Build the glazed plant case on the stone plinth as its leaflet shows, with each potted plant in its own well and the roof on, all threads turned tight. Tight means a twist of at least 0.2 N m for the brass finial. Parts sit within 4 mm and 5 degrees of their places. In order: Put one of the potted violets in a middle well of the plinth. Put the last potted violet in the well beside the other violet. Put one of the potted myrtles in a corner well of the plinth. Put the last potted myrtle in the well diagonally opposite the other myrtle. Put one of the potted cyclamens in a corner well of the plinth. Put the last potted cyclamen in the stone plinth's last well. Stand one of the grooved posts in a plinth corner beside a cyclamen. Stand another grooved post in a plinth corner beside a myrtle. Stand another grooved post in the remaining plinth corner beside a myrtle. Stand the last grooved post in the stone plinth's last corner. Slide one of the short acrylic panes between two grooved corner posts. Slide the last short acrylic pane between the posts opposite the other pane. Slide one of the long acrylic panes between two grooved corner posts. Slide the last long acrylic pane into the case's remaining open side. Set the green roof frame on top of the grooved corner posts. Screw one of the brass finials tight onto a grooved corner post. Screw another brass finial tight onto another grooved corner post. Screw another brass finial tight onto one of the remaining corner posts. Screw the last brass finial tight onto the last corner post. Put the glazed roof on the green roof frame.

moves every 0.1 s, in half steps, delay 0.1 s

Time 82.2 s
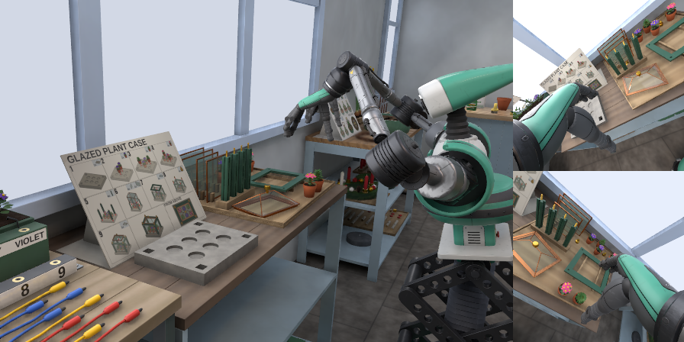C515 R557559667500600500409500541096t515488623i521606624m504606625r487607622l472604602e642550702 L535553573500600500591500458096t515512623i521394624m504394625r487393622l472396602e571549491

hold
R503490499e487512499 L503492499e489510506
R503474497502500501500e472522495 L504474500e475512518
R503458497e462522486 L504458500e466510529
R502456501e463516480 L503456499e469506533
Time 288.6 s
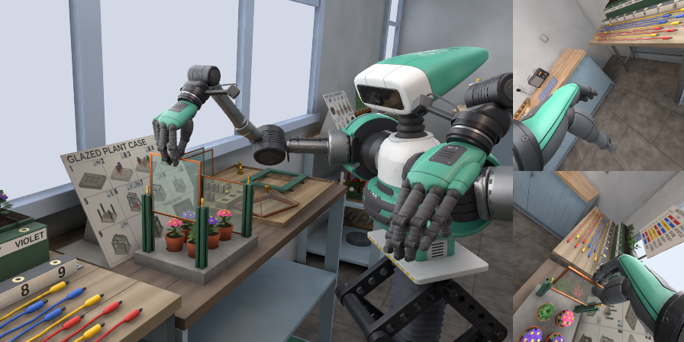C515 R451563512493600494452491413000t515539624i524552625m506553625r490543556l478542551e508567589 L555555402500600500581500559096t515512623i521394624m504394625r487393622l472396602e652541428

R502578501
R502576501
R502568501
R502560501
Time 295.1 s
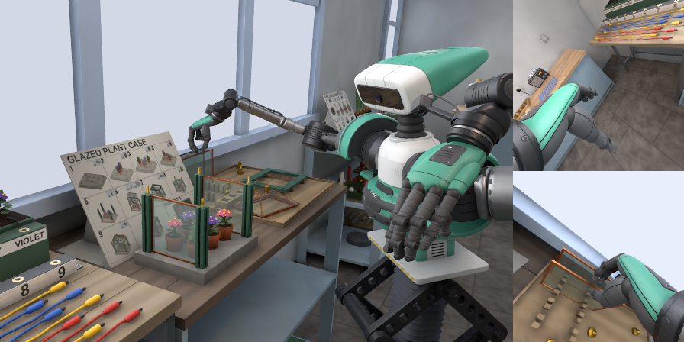C515 R447589659496600502410495543012t515533624i524560625m506561625r490540566l479539560e552570654 L555555402500600500581500559096t515512623i521394624m504394625r487393622l472396602e652541428

R499512502
R499510502500498500500
R500512500
R500512500
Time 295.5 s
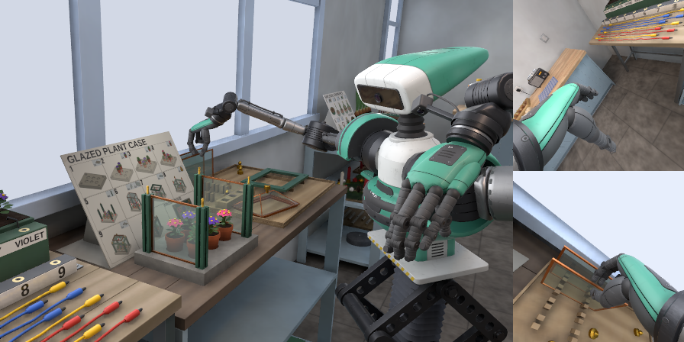C515 R446592659496600502410495543012t515533624i524560625m506561625r490540566l479539560e552570654 L556555402500600500581500559096t515512623i521394624m504394625r487393622l472396602e652541428

hold
R500502500
hold
hold
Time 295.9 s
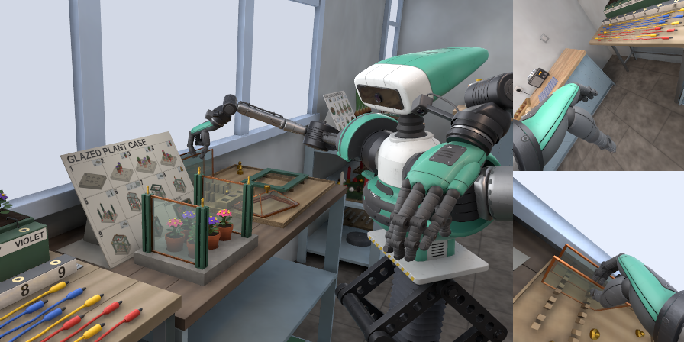C515 R446594659496600502410495543012t515533624i524560625m506561625r490540566l479539560e553569654 L555555402500600500581500559096t515512623i521394624m504394625r487393622l472396602e652541428

hold
Rt500503500i499497500m500496500
hold
Rt500503500i500497500m500496500
Rt500503500i500497500m500496500
Rt500503500i500497500m500496500
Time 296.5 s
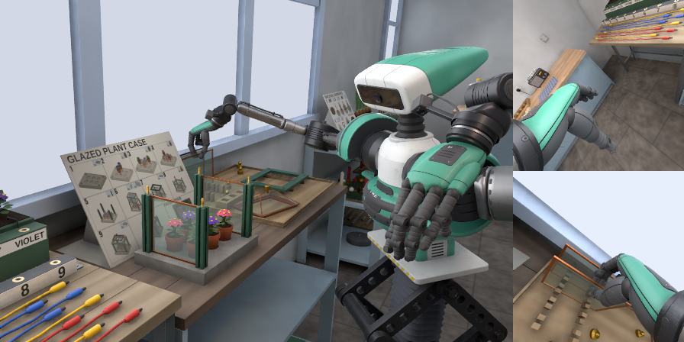C515 R446594659496600502410495543006t515536624i524557625m506557625r490540566l479539560e553569654 L555555402500600500581500559096t515512623i521394624m504394625r487393622l472396602e652541428

Rt500503500i500496500m500495500
Rt500499500i500496500m500501500
Ri500496500m500501500
Rt501508498i499499499m500496498r500500499l500500499
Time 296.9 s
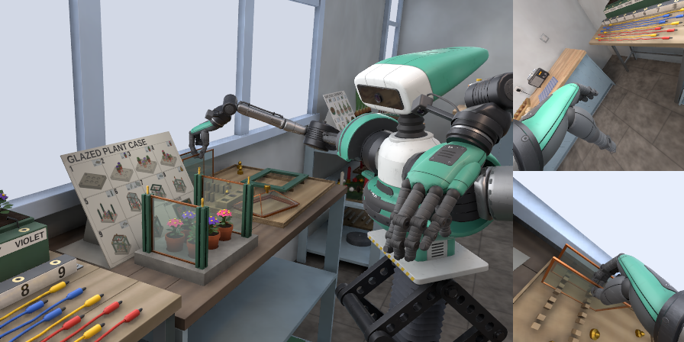C515 R447594659496600502410495543002t515537624i524554625m506554626r490540566l479539560e553569654 L556555402500600500581500559096t515512623i521394624m504394625r487393622l472396602e652541428

Rt502517494i498496497m499491496r500500497l500500497
Rt502522491i498493496m499489495
Rt502520492i498491496r500500497l501500497
Rr500500497
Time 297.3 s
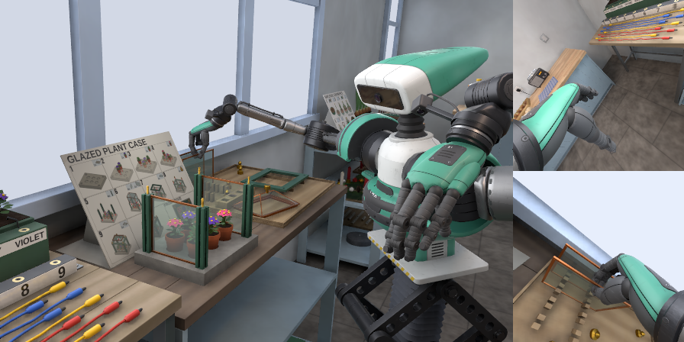C515 R446594659496600502410495543000t515540624i524553624m506553625r490540563l479539557e553569654 L555555402500600500581500559096t515512623i521394624m504394625r487393622l472396602e652541428

Rr500500497l501501498
Rr500500497l500500498
hold
Ri498492497r500501497l500500498
R500496500
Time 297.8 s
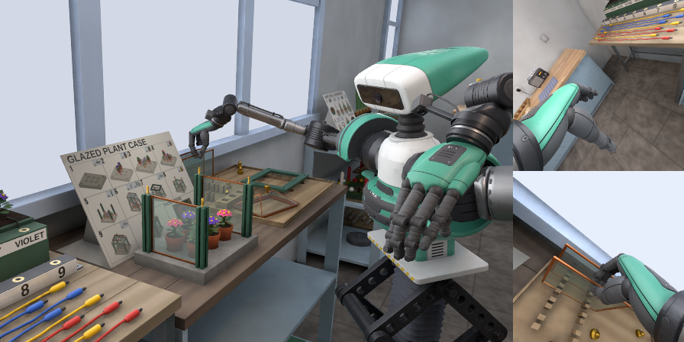C515 R446594659496600502410495543000t515540624i523553624m506553625r490540559l479539554e553569654 L555555402500600500581500559096t515512623i521394624m504394625r487393622l472396602e652541428

R500478500
R500456500r499501498l500501499
R503430499
R505414493
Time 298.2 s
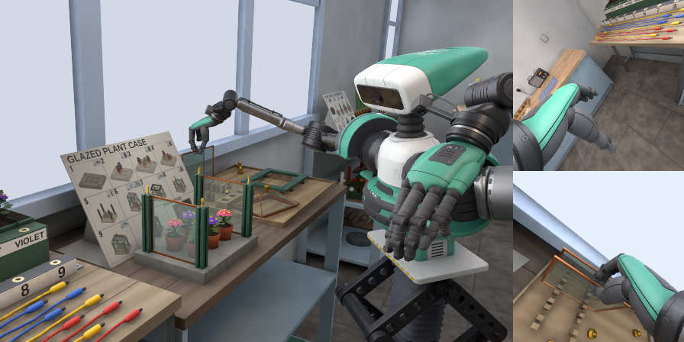C515 R446588659496600502410495543000t515540624i523553625m506553625r490541557l479540552e551570653 L555555402500600500581500559096t515512623i521394624m504394625r487393622l472396602e652541428

R511402483r500502499l500501499
R518400468
R524398458
R529400451500502500500
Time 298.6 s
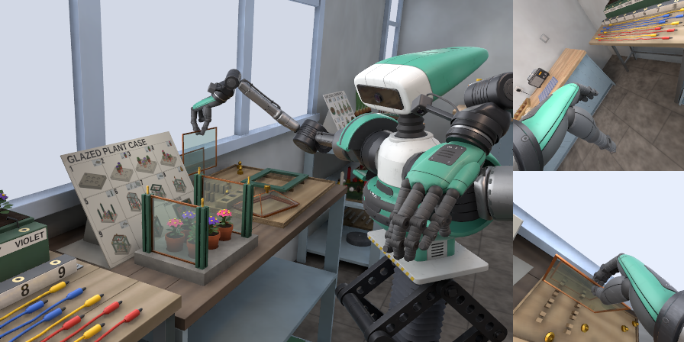C515 R449569655495600502410495543000t515540624i523554625m506552625r490543556l478541551e545569650 L555555402500600500581500559096t515512623i521394624m504394625r487393622l472396602e652541428

R531404446
R536412439
R542428426
R549448414e487482490
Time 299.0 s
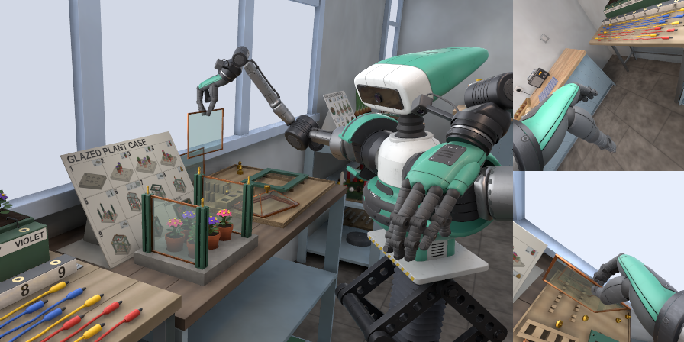C515 R455550644495600502410494543000t515540624i523554625m506552625r490543556l478541551e537566645 L555555402500600500581500559096t515512623i521394624m504394625r487393622l472396602e652541428

R547470403e498478499
R539482397t501518492m499490494e505466504
R518488390e497456497
R497490388499502497500e482450482
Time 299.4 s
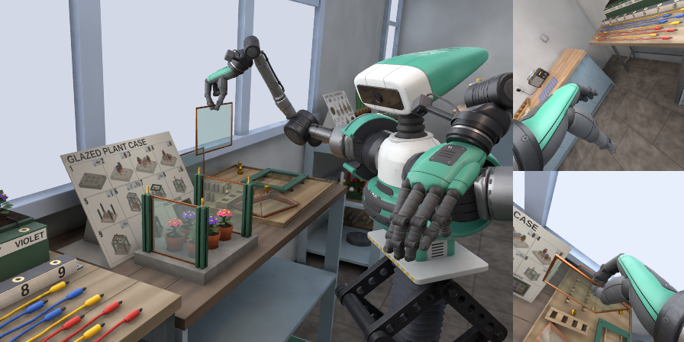C515 R464544624495600503410494543000t515540624i523553625m506552625r490543556l478541551e536561645 L556555402500600500581500559096t515512623i521394624m504394625r487393622l472396602e652541428

R480490386e465448464
R474488385e458450454
R472486386e457454447
R471488388e461452443 Le501496503
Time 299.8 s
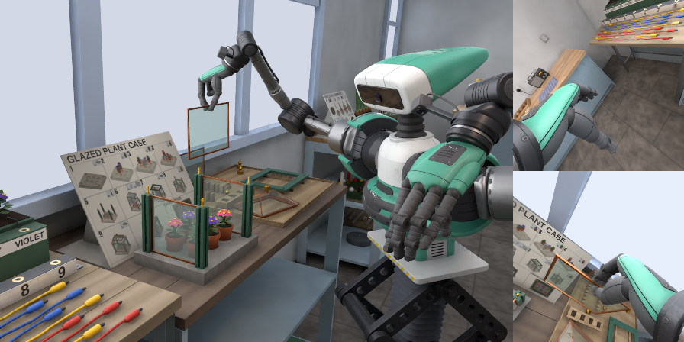C515 R460542602496600503410495544000t515540623i523553625m506552625r490543556l478541551e530551638 L555555402500600500581500559096t515512623i521394624m504394625r487393622l472396602e652541428

R471486388e469442439
R473488389499502502500e476442438
R473484389e481436431
R473486389e484436424
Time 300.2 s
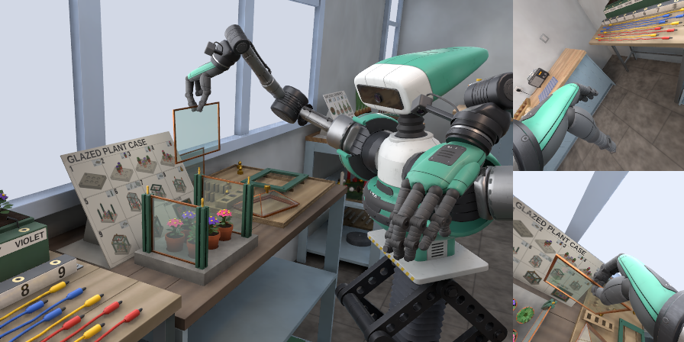C515 R454539579496600503411495545000t515539623i523553625m506552625r490543556l478541551e523540626 L555555402500600500581500559096t515512623i521394624m504394625r487393622l472396602e652541428

R473484389e485444416
R474484392e483456406
R476488401
R479492415
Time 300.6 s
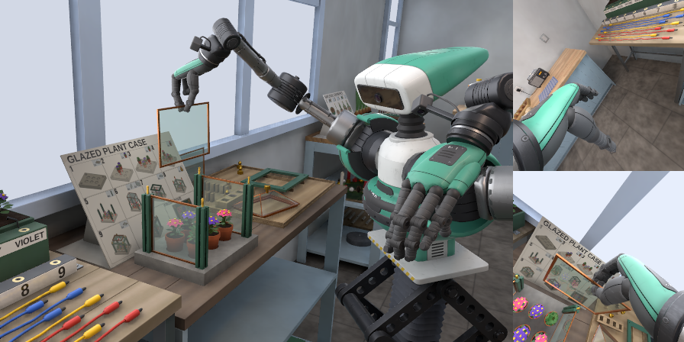C515 R449537557496600503411495545000t515540623i523553625m506552625r490543556l478541551e520529609 L556555402500600500581500559096t515512623i521394624m504394625r487393622l472396602e652541428

R486508440
R491522464500502500500
R495532487t500518493m499491495
R499534497
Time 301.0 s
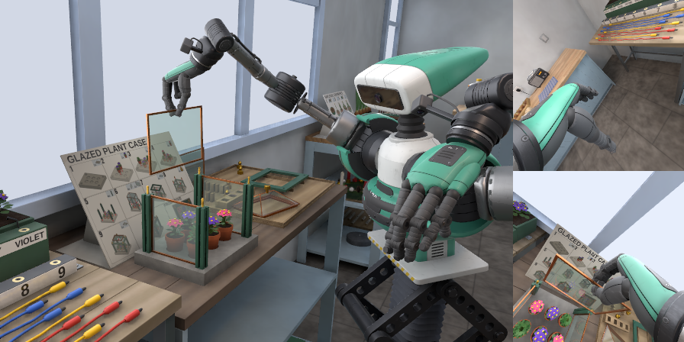C515 R446539546496600503411495546000t515539623i523553625m506552625r490543556l478541551e517527597 L555555402500600500581500559096t515512623i521394624m504394625r487393622l472396602e652541428

R500524500
hold
hold
hold
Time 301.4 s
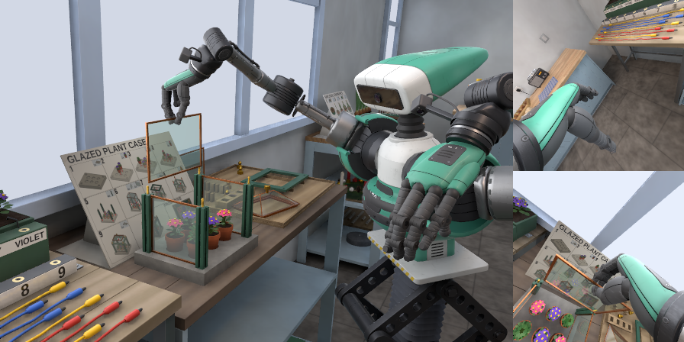C515 R446543546496600503411495546000t515539624i523553625m505552625r490543556l478541551e516530598 L555555402500600500581500559096t515512623i521394624m504394625r487393622l472396602e652541428

R502498501
hold
hold
hold
